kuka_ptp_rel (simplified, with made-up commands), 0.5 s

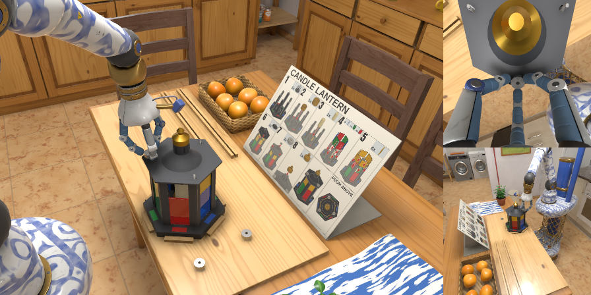R joints 39 13 51 119 -20 52 -162, 441 21 210, 7 -9 -99, -99 -9 -6, 25, tips 0 -21 146, 18 10 146, -16 11 145. Torso joints 499. Base. Camera -13 -537 763, 63 48 -61, 62 -78 3

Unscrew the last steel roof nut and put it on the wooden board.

PTP_REL {A1 -7.97, A2 -1.43, A3 -9.17, A4 -1.76, A5 3.56, A6 2.00, A7 47.57}
GRIP(27.2)
SET_index({index_x 1.7, index_y 2.4, index_z 0.8})
SET_middle({middle_x -3.2, middle_y 0.6, middle_z 1.1})
